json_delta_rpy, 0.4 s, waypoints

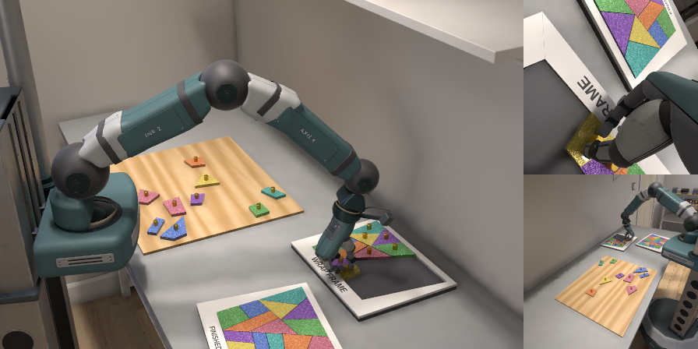R 593 -2 28, 24 25 -94, -89 -33 -32, 6, tips 20 21 126, 19 44 117, 5 40 64. Base. Camera 302 -1335 985, 8 88 -46, 99 -11 -4

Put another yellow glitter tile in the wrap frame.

{"arm": {"position": {"x": -1.0, "y": -0.2, "z": -0.3}, "rotation": {"roll": 0.1, "pitch": 0.1, "yaw": -0.1}, "grip": 0.11, "thumb": {"thumb_x": -0.2, "thumb_y": -6.5, "thumb_z": 0.0}, "index": {"index_x": 0.1, "index_y": -1.5, "index_z": -1.0}, "middle": {"middle_x": 0.0, "middle_y": 0.1, "middle_z": 0.0}}}
